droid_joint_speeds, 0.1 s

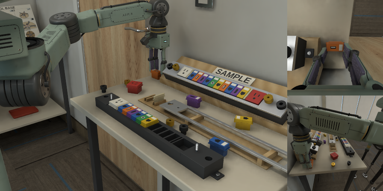R joints -54 101 87 73 -100 -96 -21, 811 175 43, 0 0 -100, -2 100 0, 44. Torso joints 613. Base. Camera 51 -738 438, 55 73 -40, 80 -61 -2

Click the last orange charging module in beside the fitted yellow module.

[0.02, 0.07, -0.07, -0.06, -0.03, -0.10, 0.02, 0.72, 0.000, 0.000, 0.000, 0.00]
